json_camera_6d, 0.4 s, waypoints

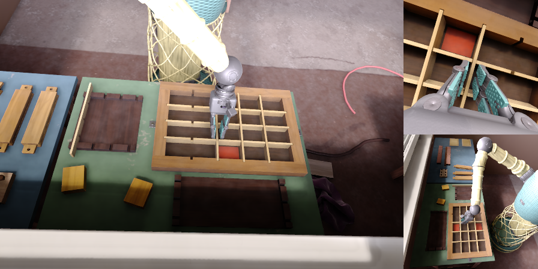R 57 -15 942, -10 78 62, -99 -6 -9, 20. Camera 836, 10 -50 -86
{"arm": {"position": [0.057, -0.015, 0.942], "rotation": [0.034, 0.626, -0.779, -0.995, -0.055, -0.088], "gripper": 0.020}}

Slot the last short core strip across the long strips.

{"arm": {"position": [0.057, -0.022, 0.929], "rotation": [0.035, 0.625, -0.780, -0.994, -0.056, -0.089], "gripper": 0.020}}
